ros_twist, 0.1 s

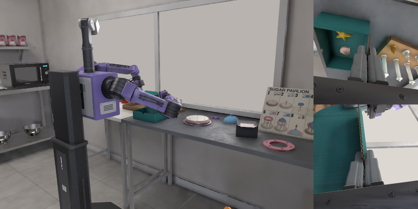R 600 -46 198, 44 89 12, -24 -1 97, 6. L 621 166 164, 2 -35 -94, 100 5 0, 6. Base. Camera -740 -1252 505, 72 66 -21, 67 -74 -2

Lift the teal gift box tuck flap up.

right_twist: {linear: {x: 0.003, y: 0.002, z: 0.047}, angular: {x: -0.04, y: 1.50, z: 0.02}}
right_gripper: {position: 0.004}
left_twist: {linear: {x: 0.000, y: 0.000, z: 0.000}, angular: {x: 0.00, y: 0.00, z: 0.00}}
left_gripper: {position: 0.004}
cmd_vel: {linear: {x: 0.000, y: 0.000}, angular: {z: 0.00}}
